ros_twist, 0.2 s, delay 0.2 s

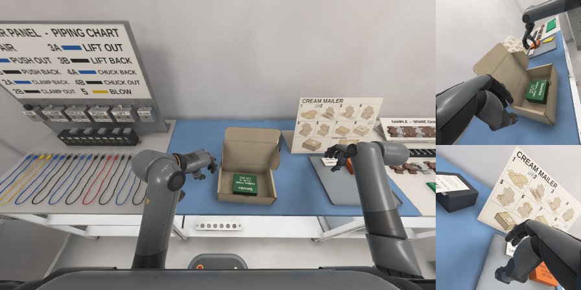R 508 -521 966, -1 3 -100, 97 -22 -2, 61, tips 17 8 124, 27 85 125, 6 86 125, -16 86 121. L 401 39 1053, 14 -16 -98, -64 74 -21, 21, tips 17 -28 124, 25 -65 125, 6 -66 125, -14 -66 121. Base. Head 0 49. Camera 128 -1 1516, 66 0 -75, 0 -100 0

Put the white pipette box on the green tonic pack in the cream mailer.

right_twist: {linear: {x: 0.092, y: -0.139, z: -0.079}, angular: {x: 0.04, y: -0.17, z: 0.52}}
right_gripper: {position: 0.060}
right_thumb: {thumb_x: 0.000, thumb_y: 0.000, thumb_z: 0.000}
right_index: {index_x: 0.000, index_y: 0.000, index_z: 0.000}
right_middle: {middle_x: 0.000, middle_y: 0.000, middle_z: 0.000}
right_ring: {ring_x: 0.000, ring_y: 0.000, ring_z: 0.000}
left_twist: {linear: {x: 0.000, y: 0.000, z: 0.000}, angular: {x: 0.00, y: 0.00, z: 0.00}}
left_gripper: {position: 0.021}
left_thumb: {thumb_x: 0.000, thumb_y: 0.000, thumb_z: 0.000}
left_index: {index_x: 0.000, index_y: 0.000, index_z: 0.000}
left_middle: {middle_x: 0.000, middle_y: 0.000, middle_z: 0.000}
left_ring: {ring_x: 0.000, ring_y: 0.000, ring_z: 0.000}
cmd_vel: {linear: {x: 0.000, y: 0.000}, angular: {z: 0.00}}
head: {pan: 0.00, tilt: 0.00}
